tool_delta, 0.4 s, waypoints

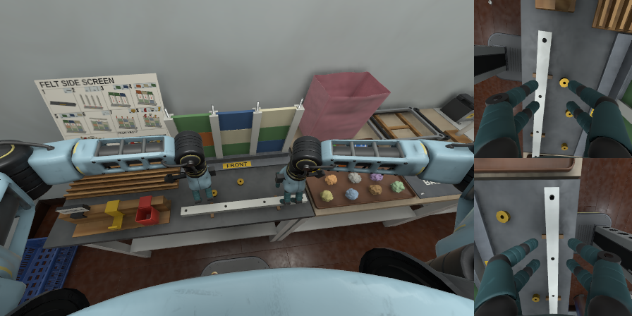R 169 547 241, 0 100 0, 11 0 -99, 42, tips 18 -29 131, 19 29 131, -19 29 131, -19 -29 131. L -112 528 240, 0 100 0, -22 0 97, 42, tips 19 29 131, 19 -29 131, -19 -30 131, -19 30 132. Base. Head -6 55. Camera 659, 0 82 58, 100 0 0

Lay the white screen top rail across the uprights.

R520500530500500500500i500500500m500500500r500499500 L521472549500500514500i500500500m500500500r500500500 B500500500
